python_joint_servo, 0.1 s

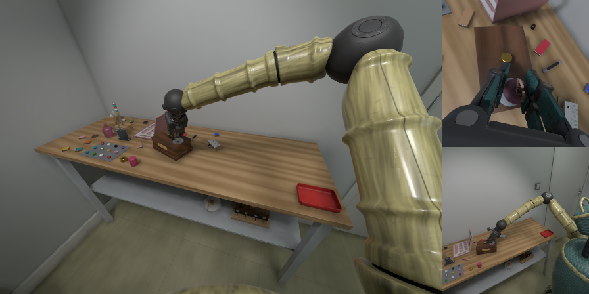R joints 128 12 63 101 92 48 64, 768 196 117, 52 27 -81, 47 -88 0, 29. Torso joints 402. Head -2 35. Camera 139 -3 468, 82 -2 -57, -3 -100 0
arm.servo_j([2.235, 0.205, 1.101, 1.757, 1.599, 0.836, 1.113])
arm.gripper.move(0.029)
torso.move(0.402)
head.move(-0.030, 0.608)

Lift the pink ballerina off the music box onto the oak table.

arm.servo_j([2.255, 0.234, 1.112, 1.769, 1.624, 0.852, 1.089])
arm.gripper.move(0.021)
